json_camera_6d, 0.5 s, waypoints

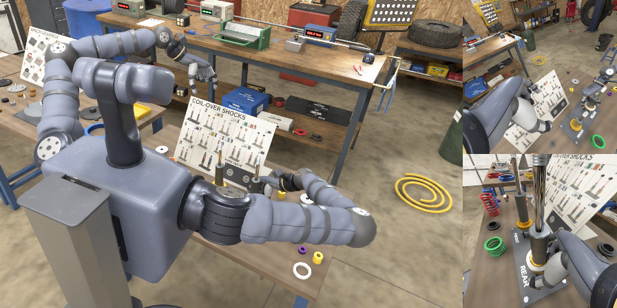R 81 167 1195, -58 76 30, -38 -57 73, 46, tips 15 5 122, 15 88 123, 6 43 74, -10 40 66, -22 40 58. L -94 -235 1154, 22 94 25, -80 32 -51, 47, tips 15 -4 124, 15 -89 125, 6 -43 74, -10 -40 66, -21 -39 59. Base. Camera 1687, 5 -80 -60
{"right": {"position": [0.081, 0.167, 1.195], "rotation": [-0.726, -0.310, -0.614, -0.376, -0.568, 0.732], "gripper": 0.046, "thumb": [0.015, 0.005, 0.122], "index": [0.015, 0.088, 0.123], "middle": [0.006, 0.043, 0.074], "ring": [-0.010, 0.040, 0.066], "little": [-0.022, 0.040, 0.058]}, "left": {"position": [-0.094, -0.235, 1.154], "rotation": [0.562, 0.092, -0.822, -0.798, 0.322, -0.510], "gripper": 0.047, "thumb": [0.015, -0.004, 0.124], "index": [0.015, -0.089, 0.125], "middle": [0.006, -0.043, 0.074], "ring": [-0.010, -0.040, 0.066], "little": [-0.021, -0.039, 0.059]}, "base": [0.000, 0.000, 0.000]}

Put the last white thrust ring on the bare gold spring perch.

{"right": {"position": [0.116, 0.154, 1.183], "rotation": [-0.724, -0.305, -0.619, -0.386, -0.565, 0.730], "gripper": 0.045, "thumb": [0.015, 0.006, 0.120], "index": [0.015, 0.087, 0.121], "middle": [0.006, 0.044, 0.075], "ring": [-0.010, 0.040, 0.066], "little": [-0.021, 0.039, 0.059]}, "left": {"position": [-0.095, -0.235, 1.154], "rotation": [0.562, 0.092, -0.822, -0.798, 0.322, -0.509], "gripper": 0.048, "thumb": [0.015, -0.003, 0.124], "index": [0.015, -0.089, 0.125], "middle": [0.006, -0.043, 0.075], "ring": [-0.010, -0.040, 0.066], "little": [-0.021, -0.039, 0.059]}, "base": [0.000, 0.000, 0.000]}
